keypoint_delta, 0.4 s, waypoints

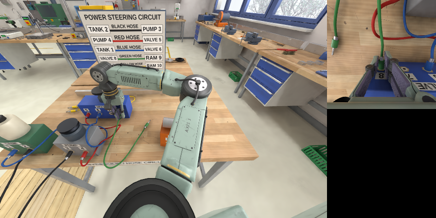R -238 442 409, 1 100 -1, -100 1 -4, 14. Base. Head -16 44. Camera 500, 0 69 72, 100 0 0

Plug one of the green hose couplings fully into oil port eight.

R500500498518500504482500504 B501500500
